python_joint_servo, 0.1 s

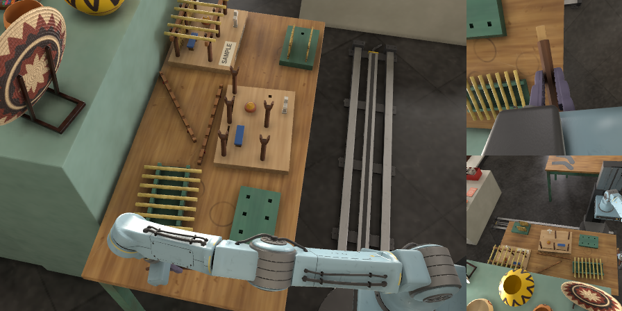R joints -17 68 -37 40 -25 138 113, 668 67 168, -49 -6 -87, -13 99 1, 15. Torso joints 508. Base. Camera 453 406 1294, 10 -52 -85, -98 -19 0
arm.servo_j([-0.299, 1.185, -0.652, 0.698, -0.432, 2.417, 1.969])
arm.gripper.move(0.015)
torso.move(0.508)
base.move(0.000, 0.000, 0.000)

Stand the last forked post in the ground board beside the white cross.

arm.servo_j([-0.281, 1.163, -0.633, 0.642, -0.555, 2.551, 1.886])
arm.gripper.move(0.000)
